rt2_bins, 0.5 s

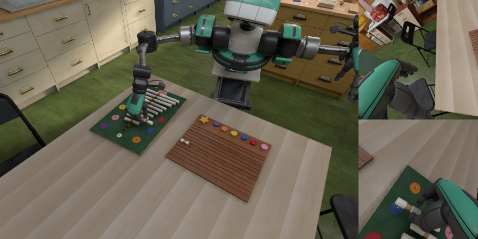R 589 -380 79, -21 8 -97, 95 -23 -22, 4, tips 16 32 124, 17 57 126, 6 45 63, -10 43 56, -22 41 51. L 454 366 318, 0 0 -100, -98 -18 0, 96, tips 15 12 123, 21 -106 124, 4 -106 125, -13 -107 122, -28 -104 102. Base. Camera 1214 -52 760, -69 -17 -70, -26 97 2

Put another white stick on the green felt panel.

0 128 63 114 130 135 130 255 128 128 128 128 128 128 128 128 128 128 128 128 128 128 128 128 128 128 128 128 128 0 128 128 128 128 128 128 128 128 128 128 128 128 128 128 128 128 128 128
